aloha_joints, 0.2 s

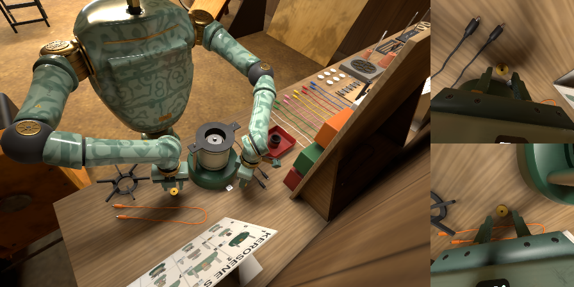R joints 99 31 -114 105 -115 80 -98, 434 -130 54, -1 0 -100, 51 86 0, 42. L joints 83 17 -92 68 -128 96 53, 554 101 42, 1 0 -100, 50 -87 1, 42. Torso joints 379. Base. Camera 782 -257 746, -47 41 -78, 60 80 6
[1.447, 0.297, -1.605, 1.179, -2.237, 1.672, 0.918, 0.38, 1.723, 0.534, -1.994, 1.833, -2.014, 1.396, -1.713, 0.38, 0.379, 0.000, 0.000, 0.000]

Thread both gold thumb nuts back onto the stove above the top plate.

[1.447, 0.297, -1.605, 1.180, -2.237, 1.672, 0.918, 0.38, 1.696, 0.533, -2.005, 1.824, -2.036, 1.370, -1.701, 0.38, 0.379, 0.000, 0.000, 0.000]
